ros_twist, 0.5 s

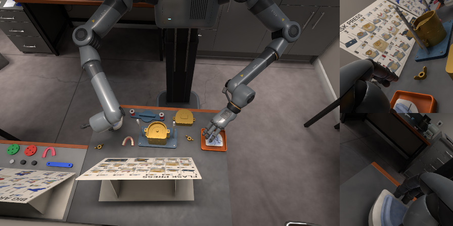R 476 -366 58, 0 0 -100, -100 -2 0, 74, tips 16 2 123, 28 92 124, 6 93 124, -14 42 56. L 529 136 76, 16 -15 -98, -66 72 -22, 96, tips 17 11 122, 29 -103 125, 6 -105 125, -18 -105 121. Base. Camera 931 -73 926, -50 0 -86, 0 100 0

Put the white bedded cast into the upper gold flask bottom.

right_twist: {linear: {x: 0.023, y: 0.075, z: 0.167}, angular: {x: -0.01, y: 0.00, z: -1.05}}
right_gripper: {position: 0.059}
right_thumb: {thumb_x: 0.000, thumb_y: 0.000, thumb_z: 0.000}
right_index: {index_x: 0.000, index_y: 0.000, index_z: 0.000}
right_middle: {middle_x: 0.000, middle_y: 0.000, middle_z: 0.000}
right_ring: {ring_x: 0.000, ring_y: 0.000, ring_z: 0.000}
left_twist: {linear: {x: -0.123, y: -0.159, z: 0.000}, angular: {x: 0.13, y: 0.25, z: 0.92}}
left_gripper: {position: 0.096}
left_thumb: {thumb_x: 0.000, thumb_y: 0.000, thumb_z: 0.000}
left_index: {index_x: 0.000, index_y: 0.000, index_z: 0.000}
left_middle: {middle_x: 0.000, middle_y: 0.000, middle_z: 0.000}
left_ring: {ring_x: 0.000, ring_y: 0.000, ring_z: 0.000}
cmd_vel: {linear: {x: 0.000, y: 0.000}, angular: {z: 0.000}}
